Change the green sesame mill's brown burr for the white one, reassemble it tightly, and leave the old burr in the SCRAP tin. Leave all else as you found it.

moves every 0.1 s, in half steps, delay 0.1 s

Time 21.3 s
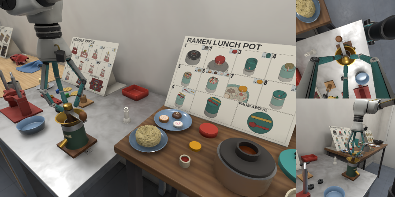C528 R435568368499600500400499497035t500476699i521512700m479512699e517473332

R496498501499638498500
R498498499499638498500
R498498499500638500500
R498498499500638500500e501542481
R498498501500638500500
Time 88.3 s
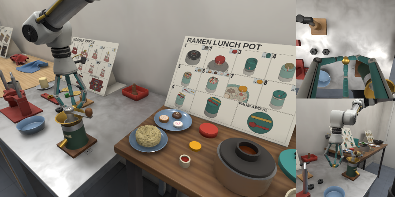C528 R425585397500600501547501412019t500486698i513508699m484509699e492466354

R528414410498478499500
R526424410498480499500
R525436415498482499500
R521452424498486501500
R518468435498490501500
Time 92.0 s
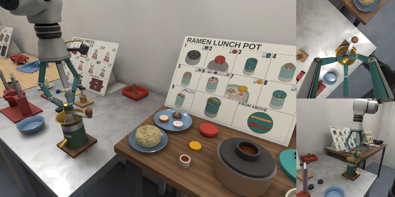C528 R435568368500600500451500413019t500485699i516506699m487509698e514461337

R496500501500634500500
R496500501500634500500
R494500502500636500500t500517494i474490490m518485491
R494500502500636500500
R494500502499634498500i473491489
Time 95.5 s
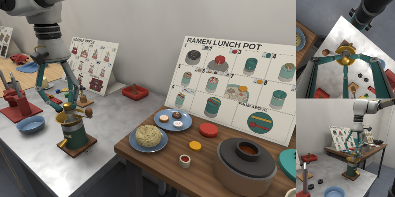C528 R435568368500600500407500536035t500477699i521512700m479512700e516473333

R498498501500370500500
R498498499500370500500
R498498499500368500500
R498498499500368500500e491452513
R498498501500368500500
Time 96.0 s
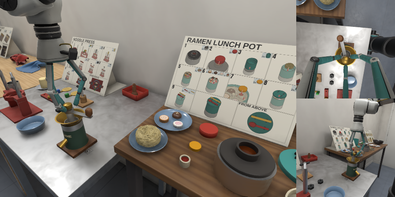C528 R435568368500600500419500442035t500477699i521512700m479512700e515465335

R498498501500370500500
R496498499500370500500
R498498499500370500500
R498498499500370500500
R498498499500370500500t500502501i497498500m502498500
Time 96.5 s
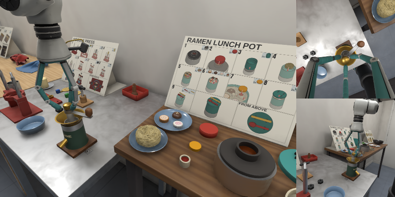C528 R435568368500600500505500400035t500477699i521512700m479512700e512455339

R498498501500368500500t500504501i495497500m504497500
R498498501500376500500t500505500i495497500m504497500e480458511
R496498501500412500500t500506500i495497500m505498500
Rt500506500i495497500m505498500
Rt500506500i499499500m501500500
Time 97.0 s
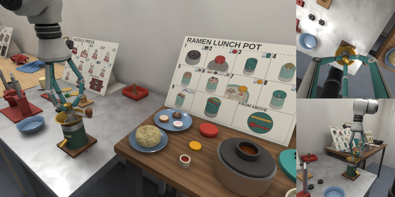C528 R435568368500600500582500443024t500482700i515509700m483509700e508447341

Rt500506498i490493496m509495497
Rt500513494i481488491m519490492
R498500499500508500500t500519492i474484488m526486489
R498498499502544499500
R498498499502586499500i476485489m524487490
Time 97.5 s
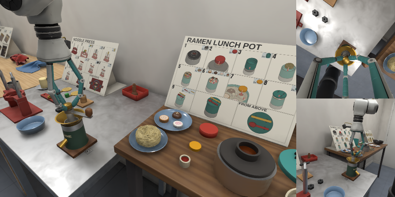C528 R435568368500600500585500447019t500485699i514509699m485508699e508447341

R498498501500616500500
R498498501500626500500
R498498501500630500500
R498498499500630500500
R498498499500632500500
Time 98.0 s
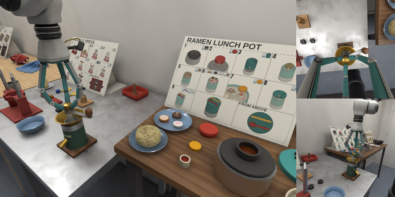C528 R435568368500600500522500403019t500485699i514508699m486508699e511454339

R498498499500632500500
R498498499499630498500e510534489
R498498499499630498500
R498498499500630500500
R498498499500632500500i474487489
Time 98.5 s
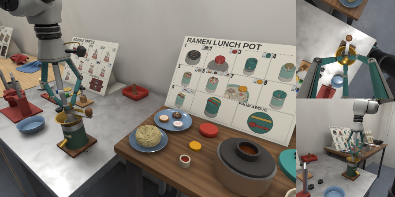C528 R435568368500600500431500428019t500485699i515507699m486508699e514463336

R498496499500630500500
R496498499500630500500e510536485
R496496499500630500500
R496496499500632500500
R496496499500632500500
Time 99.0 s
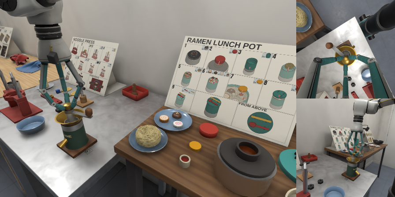C528 R435568368500600500402500518019t500485699i514508699m486508699e516472333

R496496499499630498500
R496498499499630498500
R496496501500630500500e500536485
R496496501500632500500
R496496501500632500500
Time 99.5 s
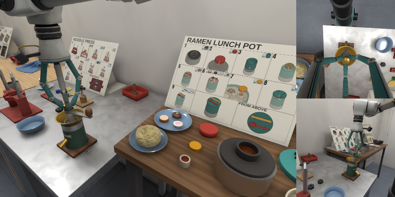C528 R435568368500600500462500592019t500485699i514508699m486508699e517482330

R496496501500630500500
R496496501502630499500
R496496501501630498500e497540482
R496496501499632498500
R496496501500630500500
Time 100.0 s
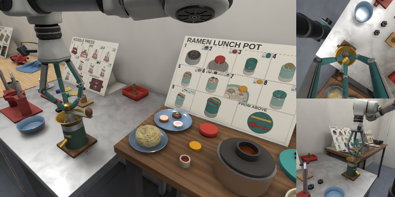C528 R435568368500600500556500583019t500485699i514508699m486508699e516491326

R498496501500624500500t500514495i480491492m518491493e497538480
R498498501500586500500t500505499i493497498m506497498
R498498501500536500500t500499500i501500500m499500500
R498498501500470500500t500499500m499500500
R498498501502418499500t500499500i502501500m499500500
